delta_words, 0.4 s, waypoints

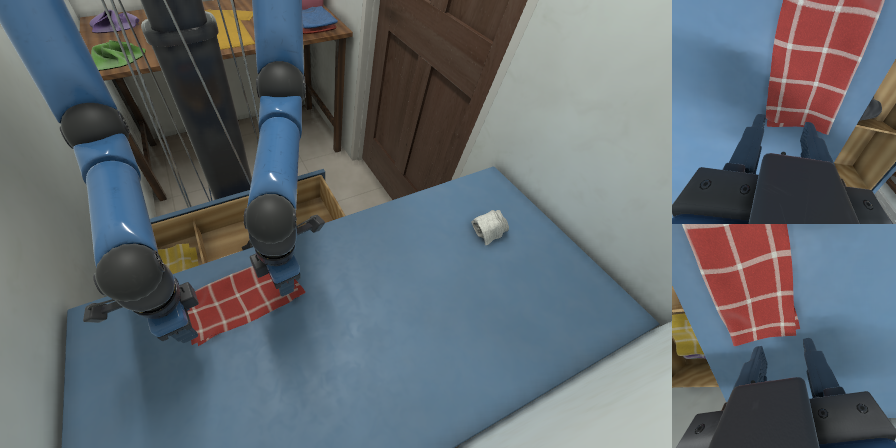R -271 613 229, -4 100 7, 48 9 -87, 46. L -99 613 324, -5 100 8, -48 -9 87, 46. Base. Camera 1444, 2 79 61, 100 -2 0

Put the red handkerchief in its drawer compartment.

R up 13 near 2 tipnear 4 tipright 2 L up 14 near 2 tipnear 4 tipright 2 B500500500
